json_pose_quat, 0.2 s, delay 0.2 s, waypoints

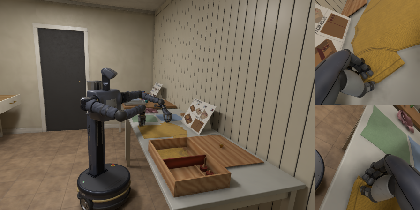R 281 219 16, 2 -3 -100, -64 77 -3, 10, tips 15 34 125, 21 61 125, 4 56 125, -12 59 122, -28 61 109. L 416 505 17, 7 -2 -100, -95 31 -8, 12, tips 15 -32 125, 21 -59 126, 4 -60 125, -13 -57 122, -28 -61 109. Base. Camera 1388 -1176 605, -53 82 -21, 83 55 4
{"right": {"position": [0.281, 0.219, 0.016], "rotation": [0.005, -0.340, 0.940, -0.016], "gripper": 0.010, "thumb": [0.015, 0.034, 0.125], "index": [0.021, 0.061, 0.125], "middle": [0.004, 0.056, 0.125], "ring": [-0.012, 0.059, 0.122], "little": [-0.028, 0.061, 0.109]}, "left": {"position": [0.416, 0.505, 0.017], "rotation": [0.023, -0.586, 0.810, -0.030], "gripper": 0.012, "thumb": [0.015, -0.032, 0.125], "index": [0.021, -0.059, 0.126], "middle": [0.004, -0.060, 0.125], "ring": [-0.013, -0.057, 0.122], "little": [-0.028, -0.061, 0.109]}, "base": [0.000, 0.000, 0.000]}

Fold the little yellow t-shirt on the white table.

{"right": {"position": [0.284, 0.217, 0.015], "gripper": 0.000, "thumb": [0.015, 0.041, 0.124], "index": [0.021, 0.054, 0.125], "middle": [0.004, 0.048, 0.126], "ring": [-0.013, 0.051, 0.122], "little": [-0.028, 0.053, 0.109]}, "left": {"position": [0.420, 0.505, 0.015], "rotation": [0.023, -0.586, 0.810, -0.031], "gripper": 0.000, "thumb": [0.015, -0.041, 0.124], "index": [0.021, -0.048, 0.125], "middle": [0.004, -0.051, 0.125], "ring": [-0.013, -0.048, 0.122], "little": [-0.027, -0.053, 0.109]}, "base": [0.000, 0.000, 0.001]}
